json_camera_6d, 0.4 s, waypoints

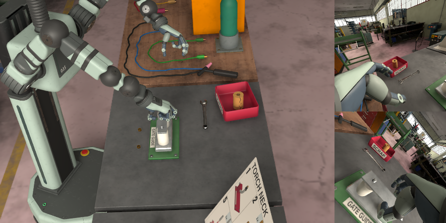R -16 28 1748, 7 71 70, 100 -6 -4, 28, tips 13 11 91, 13 67 92, 5 36 62, -8 34 55. L 27 -223 1892, 2 100 2, -100 2 10, 60, tips 13 -3 104, 20 -75 106, 5 -76 106, -9 -34 55. Base. Camera 1247, -8 -76 -65
{"right": {"position": [-0.016, 0.028, 1.748], "rotation": [-0.017, -0.697, 0.716, 0.997, -0.062, -0.037], "gripper": 0.028, "thumb": [0.013, 0.011, 0.091], "index": [0.013, 0.067, 0.092], "middle": [0.005, 0.036, 0.062], "ring": [-0.008, 0.034, 0.055]}, "left": {"position": [0.027, -0.223, 1.892], "rotation": [-0.096, 0.019, -0.995, -0.995, 0.017, 0.097], "gripper": 0.060, "thumb": [0.013, -0.003, 0.104], "index": [0.020, -0.075, 0.106], "middle": [0.005, -0.076, 0.106], "ring": [-0.009, -0.034, 0.055]}, "base": [0.000, 0.000, 0.000]}

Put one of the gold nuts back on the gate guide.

{"right": {"position": [-0.018, 0.003, 1.728], "rotation": [-0.018, -0.698, 0.716, 0.997, -0.062, -0.036], "gripper": 0.027, "thumb": [0.013, 0.011, 0.090], "index": [0.013, 0.067, 0.091], "middle": [0.005, 0.036, 0.063], "ring": [-0.008, 0.034, 0.055]}, "left": {"position": [0.026, -0.223, 1.892], "rotation": [-0.097, 0.018, -0.995, -0.995, 0.017, 0.097], "gripper": 0.060, "thumb": [0.013, -0.003, 0.104], "index": [0.019, -0.075, 0.105], "middle": [0.005, -0.076, 0.106], "ring": [-0.009, -0.034, 0.055]}, "base": [0.000, 0.000, 0.000]}
